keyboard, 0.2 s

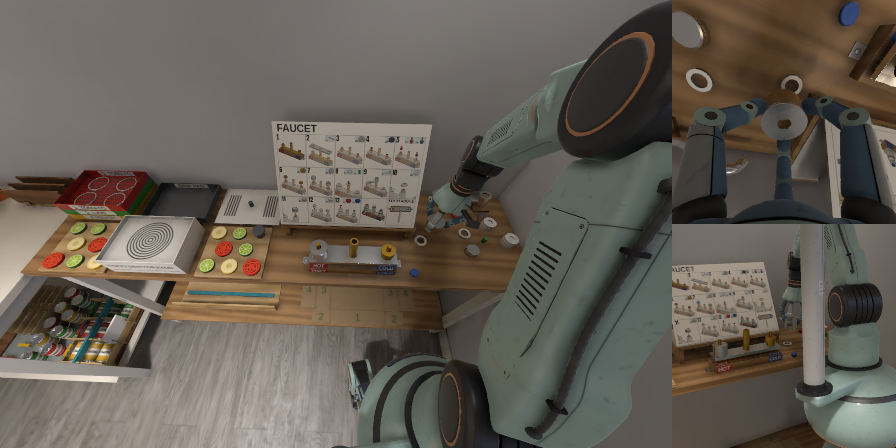R 306 585 409, -7 100 1, -96 -7 26, 46, tips 0 -31 146, 27 16 146, -27 15 146. Base. Camera 689, 0 82 57, 100 0 0

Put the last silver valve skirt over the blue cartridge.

> a10 r22 s38 x15
